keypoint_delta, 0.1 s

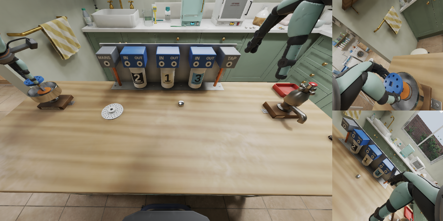R 183 96 207, 0 100 0, 0 0 100, 81, tips 13 -10 103, 18 89 104, 3 90 105. L -514 249 364, 0 100 0, 83 0 -55, 51, tips 13 -8 104, 18 -72 105, 4 -71 105. Camera 1222, 0 77 64, 100 0 0

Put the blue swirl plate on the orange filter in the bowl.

R500500500500500500500500500 L502503499487500507512500492t502467492i499523496m500513498
